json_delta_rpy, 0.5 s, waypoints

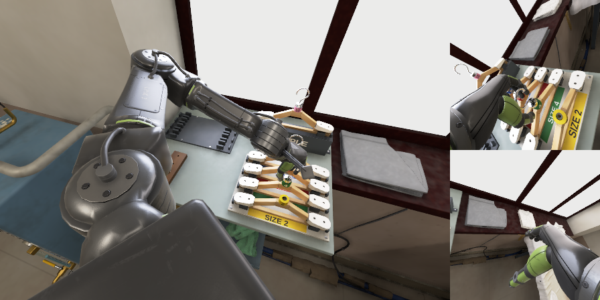R 578 -113 399, 0 0 -100, 100 0 0, 96, tips 15 -12 123, 21 106 124, 4 106 125, -13 107 122, -28 104 102. L 431 240 144, 0 0 -100, -100 5 0, 41, tips 15 -19 124, 24 -75 126, 6 -74 126, -10 -40 66, -21 -39 59. Base. Head 54 48. Camera 70 66 642, 39 54 -74, 81 -59 0

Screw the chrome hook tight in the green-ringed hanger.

{"right": {"position": {"x": 0.8, "y": -0.4, "z": -0.3}}, "left": {"position": {"x": -1.8, "y": -4.8, "z": -0.6}, "rotation": {"roll": 0.0, "pitch": 0.0, "yaw": 63.2}, "thumb": {"thumb_x": 0.1, "thumb_y": 0.6, "thumb_z": -0.5}, "index": {"index_x": 0.0, "index_y": 0.1, "index_z": 0.0}, "middle": {"middle_x": 0.0, "middle_y": 0.1, "middle_z": 0.0}, "ring": {"ring_x": -0.1, "ring_y": 0.1, "ring_z": -0.2}, "little": {"little_x": 0.3, "little_y": -0.1, "little_z": -0.3}}}
